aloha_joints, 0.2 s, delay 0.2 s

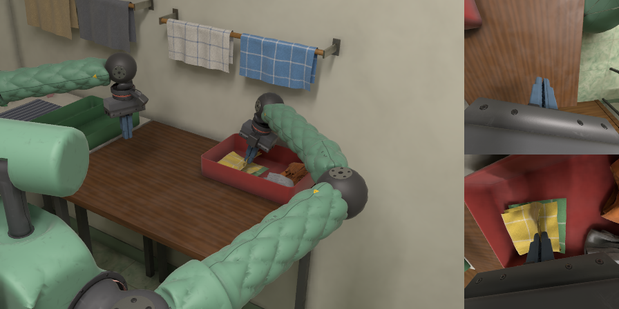R joints 97 17 -95 70 -71 75 -132, 932 76 59, -1 31 -95, 6 -95 -31, 2. L joints 111 64 -94 116 -75 99 123, 660 341 181, 0 -1 -100, -94 35 0, 2. Torso joints 456. Camera -357 -710 903, 73 48 -48, 56 -83 2
[1.943, 1.111, -1.634, 2.021, -1.307, 1.733, 2.146, 0.02, 1.697, 0.300, -1.666, 1.230, -1.238, 1.310, -2.306, 0.02, 0.456]

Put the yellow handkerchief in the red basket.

[1.943, 1.111, -1.634, 2.021, -1.307, 1.733, 2.146, 0.06, 1.676, 0.326, -1.660, 1.249, -1.241, 1.284, -2.318, 0.03, 0.456]
